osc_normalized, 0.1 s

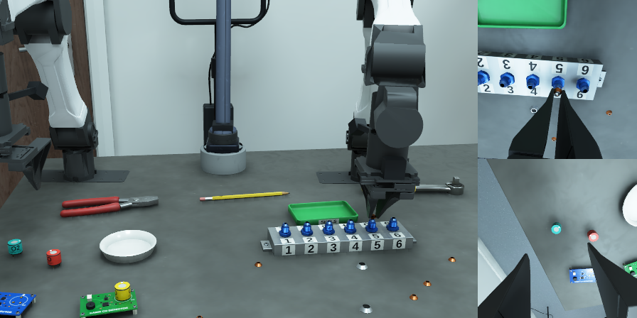R 397 -295 121, -4 -4 -100, 1 100 -4, 75. L 351 249 56, 3 -1 -100, 0 100 -1, 10. Camera 1143 44 413, -95 -1 -33, -1 100 0

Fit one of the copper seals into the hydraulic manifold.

[0.000, 0.000, 0.000, 0.000, 0.000, 0.000, -1.00, -0.003, 0.000, -0.019, 0.003, 0.020, 0.000, 0.80]
